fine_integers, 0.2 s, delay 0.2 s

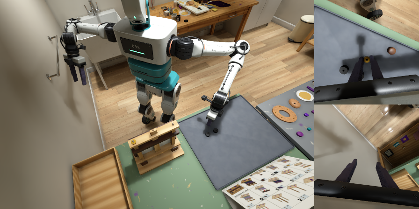R 375 -330 265, 35 0 -94, 0 100 0, 66. L 162 495 16, 0 0 -100, -99 13 0, 23. Base. Camera 715 474 906, -49 -33 -81, -47 88 -8
37466,-33011,26540,0,27888,-13,6649,16192,49542,1639,-20717,23571,-50,2253,0,0,0

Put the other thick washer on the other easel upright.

37466,-33010,26543,-1,27887,-18,6649,16184,49544,2439,-20718,23572,-49,1258,2,-3,-2
